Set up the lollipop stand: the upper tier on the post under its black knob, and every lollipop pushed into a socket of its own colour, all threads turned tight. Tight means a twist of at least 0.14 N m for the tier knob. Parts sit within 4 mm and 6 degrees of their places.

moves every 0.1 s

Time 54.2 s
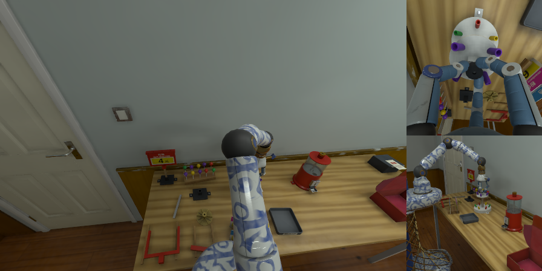C537 R569668384499600500470500405021t500482645i518501644m489516645e523567327

R500497498499493500500t500500501i500499500m501500500
R500492498500492500500t500499500i501500500m499500500
R500484498500496500500t500499500i501501500m499501500
R500481498499498500500t500499498i501501499m499501499
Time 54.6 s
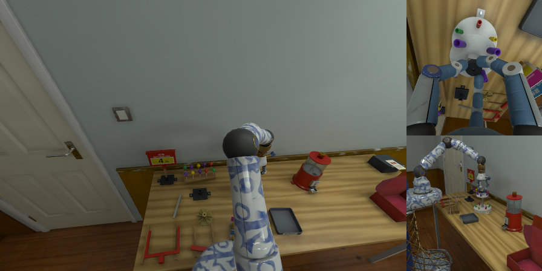C537 R569665384499600500479500402024t500480646i520501645m488517645e524565326

R498485500500497499500t500496499i504504500m495501500
R493490503500494498500t500495500i504508501m492499501
R484494507500489497500t500495502i503509502m491497502
R476499510499485496500i501508501m493497501
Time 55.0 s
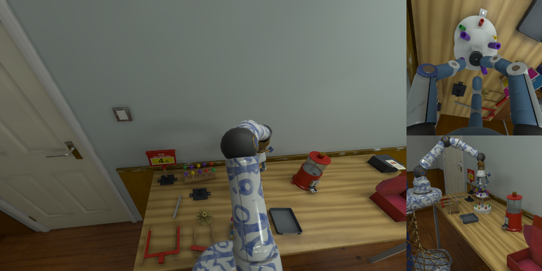C537 R566660385502600500489501401033t500475646i523508645m481516646e521563324

R471504512499484495500i500505501
R468508514499484495500
R467510514499483495500
R466511515499483495500
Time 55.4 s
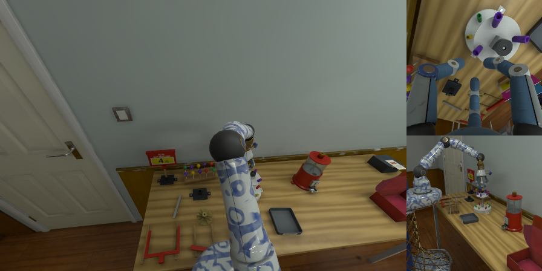C537 R553663391510600500514499401037t500473647i523513646m478514646e514565324

R464512515499483495500
R464513515500483495500m499499500
R464513515500483495500
R465514515499483495500
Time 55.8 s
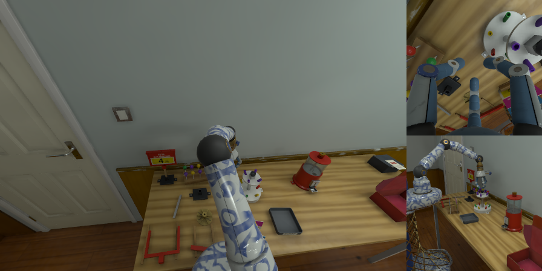C537 R537669397517599502539495408037t500473647i523513646m477513646e505571325

R465514515499483495500
R466514515499483495500
R467514514499484495500
R468516514499484495500
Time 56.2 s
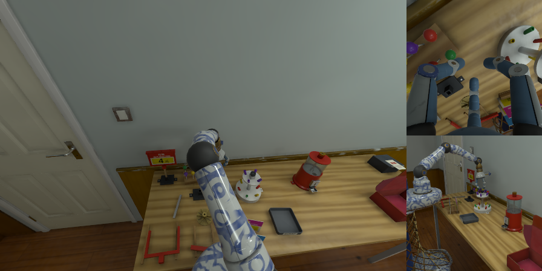C537 R522675404524597505560489421037t500473647i523513646m477513646e497579327

R471517513500483495500
R478516511500485496500
R488513507499490497500
R494509504499494498500
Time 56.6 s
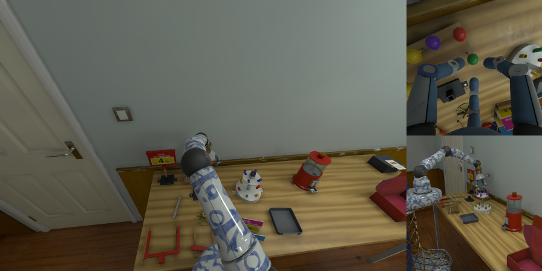C537 R513682409528595509575484436037t500473647i523513646m477513646e493586329

R498504501
hold
hold
hold
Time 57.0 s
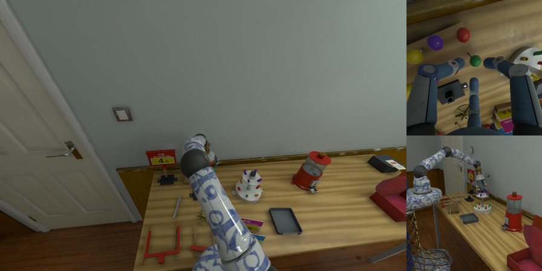C537 R512683409529595510576483437037t500473647i523513646m477513646e492587329

R504508500502500502500
R508516500503500504500t500503500i498499500m502499500
R508517501t500505500i496498500m504498500
R505514501t500505500
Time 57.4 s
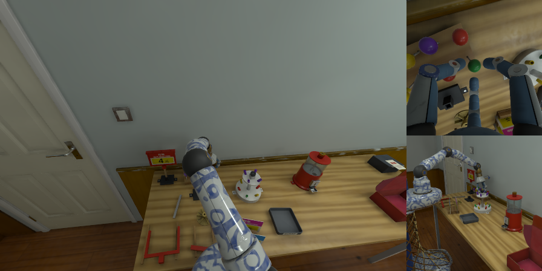C537 R515689409526596512576487437033t500476647i522512646m478512646e494588330

R502508501t500505500i496498500m504498500
Rt500504500i496498500m504498500
Ri496498500
Rt500503499i497498499m503498499
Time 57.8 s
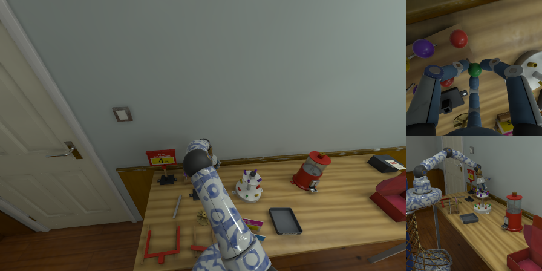C537 R515691409526596512577487437023t500481647i517510646m482510646e494589331

Rt500510496i489494495m511494495
R500499500t500515493i483490491m517490491
R500492499t500513494i484491491m515491492
R500485499t500510495i487492493m513493493
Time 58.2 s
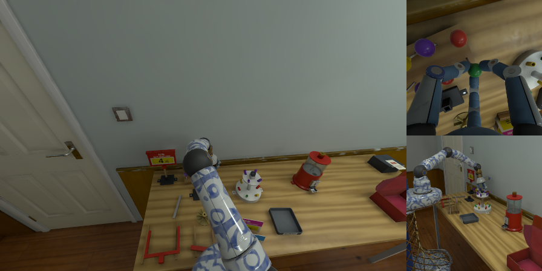C537 R515689409526596512577488437018t500484646i515509646m485509645e494588331

R500480499t500509496i489493494m511494494
R501478500t500508496i490494495m510495495
R501479500m509495495
R500484500t500507497i491495496m509495496
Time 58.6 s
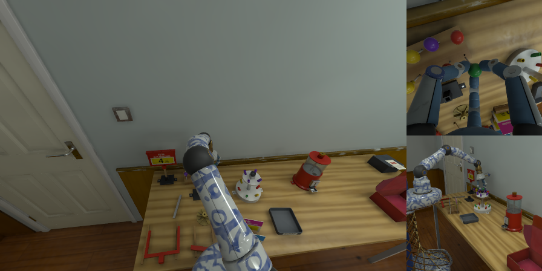C537 R515680409526596512577488437019t500484646i516509646m484509645e495583328

R500491499
Ri490494495
hold
hold
R511498501499496501500i491495495m508496496
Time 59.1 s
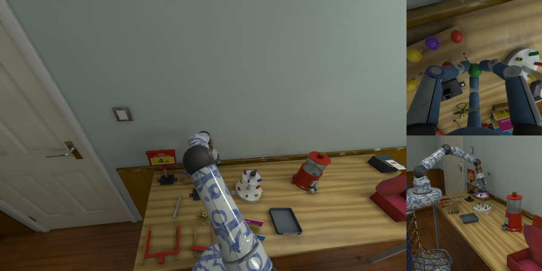C537 R515678409526596512577488437019t500484646i516509646m484509646e495582328

R524497501498493502500t500506497
R537496501496490503500
R545495500494487504500t500507497m509496496
R549494501494486504500t500508497i490494495m510495495
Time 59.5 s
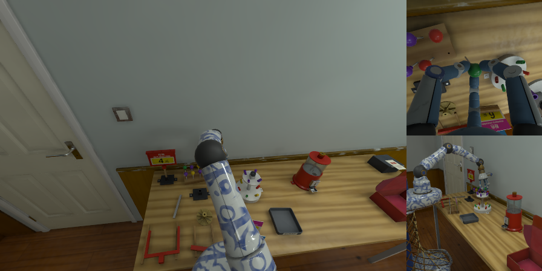C537 R530677409520598510586488450019t500483646i516509646m484509646e506578331

R550494501495485504500t500509496i488493494m511494494
R549493501495485504500
R549494500494486504500m511495495
R548496500494486504500t500508496i489494494m510495495
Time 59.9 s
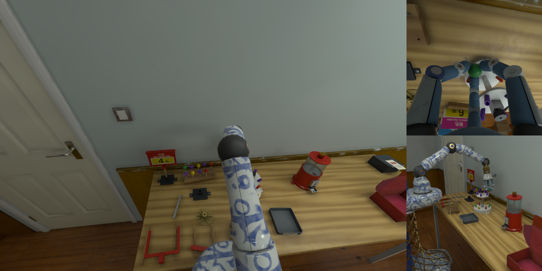C537 R551674410511599505595491471019t500484646i516509646m485509645e524577335

R547498500494485505500
R545499499494485505500
R543502498495485504500
R537506497495485504500t500509496i487493493m512494494
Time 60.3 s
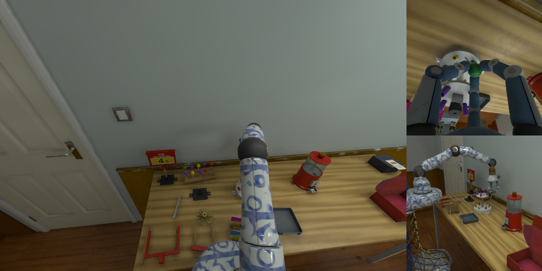C537 R570674409503600499600497494019t500484646i516509646m485509645e541583338

R530510496495486504500
R518513495496489504500
R508513495498492503500
R502508496
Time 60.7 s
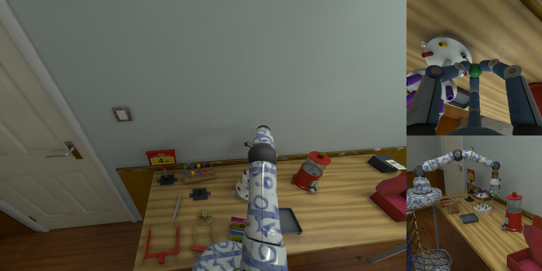C537 R579679407498600493599503512019t500484646i516509645m485509645e550590340

R500502498500499500500
hold
hold
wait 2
R500503499499500500500
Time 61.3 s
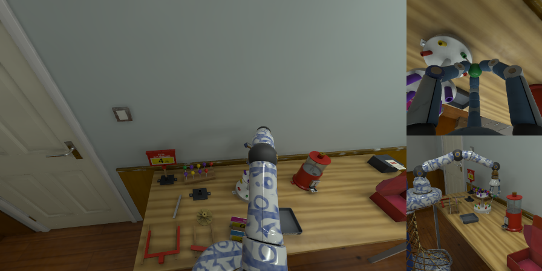C537 R579680407498600493599503513019t500484646i516509645m485509645e550590340

R499506498
R499507498
R499506497500500501500
R499507497
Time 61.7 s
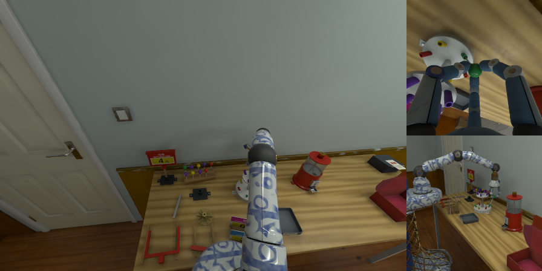C537 R579683406497600493599504513018t500484646i516509645m485509645e550591340

R498509496
R498510495
R498511495t500509496i486492493m512493494
R498511495i485492492m513493493
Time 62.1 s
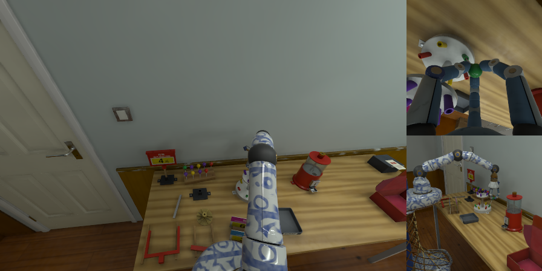C537 R578686404497600493599504513018t500484645i516509645m485509645e549591340

R498511496t500510495
hold
R499506497t500510495i484491492m514492493
Rt500512494i480489489m516490491
Rt500514494i478488488m518489490
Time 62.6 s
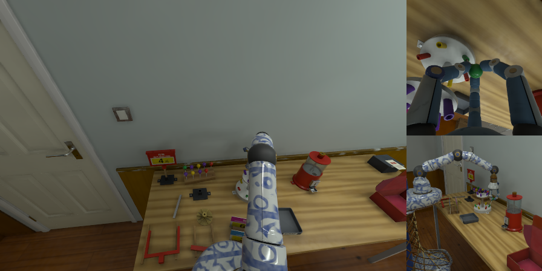C537 R578687404497600493599504513017t500485645i516510645m486509644e549590340

Rt500510495i483491491m514492492
R499503499t500503499i494497498m505497498
R500500500t500499500i501500500m499500500
R501492500t500499500m499501500
R499482501t500498500i501501500m499501500
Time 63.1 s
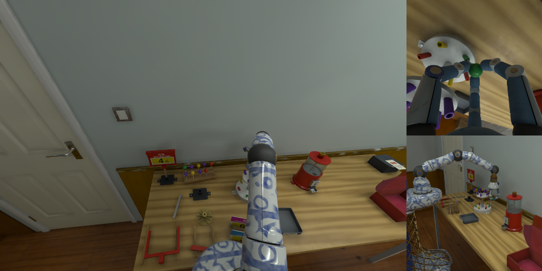C537 R578686404497600492599504513022t500483646i518510646m484510645e549590340

R494476505501498500500t500498500i501501500m499501500
R485477510503495500500t500493500i505503500m495503500
R471485518504493501500t500492501i504502501m494502501
R459493523505492501500t500493501i504502501m494502501
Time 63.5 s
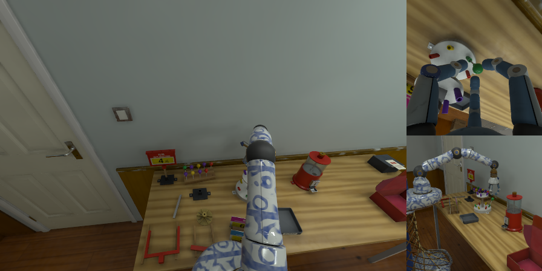C537 R571677409497600496598504519030t500477646i521512646m481512645e546586339

R452500521506491500500
R450502517506491500500m498501501
R448502511505492501500t500499500
R447502507505492501500
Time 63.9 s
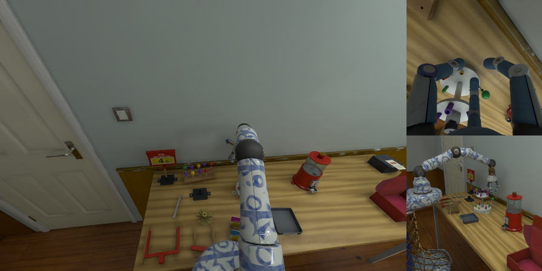C537 R549677416496600504595502532037t500474646i523513646m477513646e536585339

R447502503506492500500m499500500
R447503501506492500500
R446503499505492500500
R446503498505492500500
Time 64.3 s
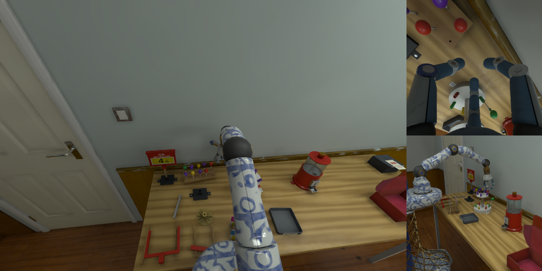C537 R526679417496599511590499543037t500473646i523513646m477513646e524580336

R447502497506492499500
R447504496506492499500
R447506497506491500500
R451508499505491500500
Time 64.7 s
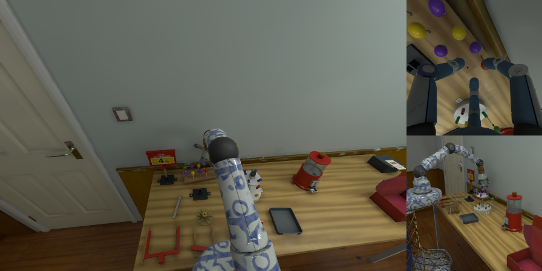C537 R502681416495598520584493554037t500473646i523513646m476513646e513578333

R463510500504493500500
R475511501503495500500
R488507501502497500500
hold
